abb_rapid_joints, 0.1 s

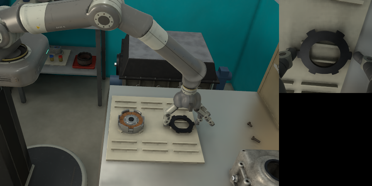R joints 12 68 16 65 -35 57 -13, 755 -33 38, 2 0 -100, 100 9 2, 119, tips 0 -72 176, 30 125 157, 0 70 178, -30 124 157. Torso joints 841. Base. Camera 499 -884 873, 5 78 -63, 100 -1 7
MoveAbsJ [11.6,67.6,16.2,64.9,-34.8,57.3,-13.2], vmax, fine, tool0;
g_MoveTo 119.2;
Set_thumb [0.0,-72.4,176.2];
Set_index [30.3,124.6,157.0];
Set_middle [0.0,70.0,177.9];
Set_ring [-30.3,124.2,156.8];
Set_torso [841.5];
Set_base [0.0,0.0,0.0];

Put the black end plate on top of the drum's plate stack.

MoveAbsJ [11.6,67.8,16.1,65.1,-34.7,56.9,-13.0], vmax, fine, tool0;
g_MoveTo 119.6;
Set_thumb [0.0,-72.2,176.2];
Set_index [30.3,124.5,157.1];
Set_middle [0.0,69.4,178.6];
Set_ring [-30.3,124.1,156.7];
